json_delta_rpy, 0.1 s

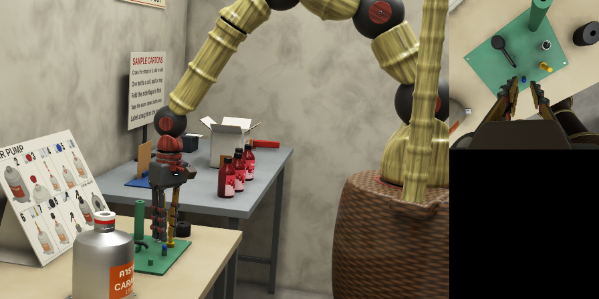R 560 260 815, -1 0 -100, -12 -99 0, 29. Camera -393 1386 1297, 56 -81 -18, -81 -58 6

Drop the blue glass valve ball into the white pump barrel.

{"arm": {"position": {"x": -0.1, "y": 0.0, "z": -4.0}}}
